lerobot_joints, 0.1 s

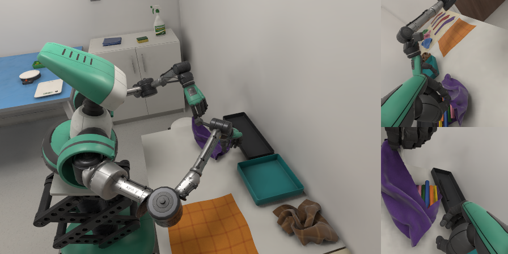R joints 100 47 -69 96 83 -67 2, 628 -120 70, 0 0 -100, 71 71 -1, 22, tips 15 30 123, 21 65 124, 4 69 125, -13 70 121, -27 72 109. L joints 88 36 -43 106 87 -87 -26, 541 55 141, 18 0 -98, -10 99 -2, 0, tips 16 -50 120, 23 -59 126, 4 -51 123, -12 -51 121, -28 -52 109. Torso joints 88. Base. Camera 333 -831 802, 15 77 -63, 97 -24 -5
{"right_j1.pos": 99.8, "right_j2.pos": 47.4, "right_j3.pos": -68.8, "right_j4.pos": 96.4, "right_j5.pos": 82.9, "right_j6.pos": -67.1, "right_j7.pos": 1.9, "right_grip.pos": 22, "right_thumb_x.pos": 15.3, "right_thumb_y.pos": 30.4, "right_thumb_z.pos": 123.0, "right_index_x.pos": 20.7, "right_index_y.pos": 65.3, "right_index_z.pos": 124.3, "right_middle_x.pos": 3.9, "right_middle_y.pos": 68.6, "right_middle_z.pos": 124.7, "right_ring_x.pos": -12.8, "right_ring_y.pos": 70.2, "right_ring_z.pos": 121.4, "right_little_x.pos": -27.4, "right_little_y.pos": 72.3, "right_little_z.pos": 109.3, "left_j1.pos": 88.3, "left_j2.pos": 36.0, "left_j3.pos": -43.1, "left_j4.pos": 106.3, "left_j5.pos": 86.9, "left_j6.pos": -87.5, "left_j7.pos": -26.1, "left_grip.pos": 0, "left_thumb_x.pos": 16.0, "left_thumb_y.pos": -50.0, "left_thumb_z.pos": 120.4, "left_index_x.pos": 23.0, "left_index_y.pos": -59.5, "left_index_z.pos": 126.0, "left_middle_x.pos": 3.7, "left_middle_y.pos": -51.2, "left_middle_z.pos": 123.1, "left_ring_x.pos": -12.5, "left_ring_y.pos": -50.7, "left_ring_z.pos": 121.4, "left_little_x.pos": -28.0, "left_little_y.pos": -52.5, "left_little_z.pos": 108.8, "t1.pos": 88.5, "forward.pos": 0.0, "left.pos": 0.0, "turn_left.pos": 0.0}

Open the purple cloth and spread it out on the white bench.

{"right_j1.pos": 100.3, "right_j2.pos": 47.5, "right_j3.pos": -70.1, "right_j4.pos": 100.5, "right_j5.pos": 75.8, "right_j6.pos": -67.3, "right_j7.pos": 14.8, "right_grip.pos": 31, "right_thumb_x.pos": 15.1, "right_thumb_y.pos": 24.0, "right_thumb_z.pos": 123.8, "right_index_x.pos": 20.7, "right_index_y.pos": 69.3, "right_index_z.pos": 125.1, "right_middle_x.pos": 3.9, "right_middle_y.pos": 68.9, "right_middle_z.pos": 124.9, "right_ring_x.pos": -12.8, "right_ring_y.pos": 70.1, "right_ring_z.pos": 121.4, "right_little_x.pos": -27.4, "right_little_y.pos": 72.1, "right_little_z.pos": 109.3, "left_j1.pos": 88.3, "left_j2.pos": 36.0, "left_j3.pos": -43.1, "left_j4.pos": 106.3, "left_j5.pos": 86.9, "left_j6.pos": -87.5, "left_j7.pos": -26.1, "left_grip.pos": 0, "left_thumb_x.pos": 18.0, "left_thumb_y.pos": -65.6, "left_thumb_z.pos": 112.3, "left_index_x.pos": 20.3, "left_index_y.pos": -42.3, "left_index_z.pos": 119.2, "left_middle_x.pos": 4.2, "left_middle_y.pos": -49.6, "left_middle_z.pos": 122.2, "left_ring_x.pos": -12.5, "left_ring_y.pos": -50.6, "left_ring_z.pos": 121.4, "left_little_x.pos": -27.9, "left_little_y.pos": -52.4, "left_little_z.pos": 108.9, "t1.pos": 88.5, "forward.pos": 0.2, "left.pos": 0.0, "turn_left.pos": 0.0}
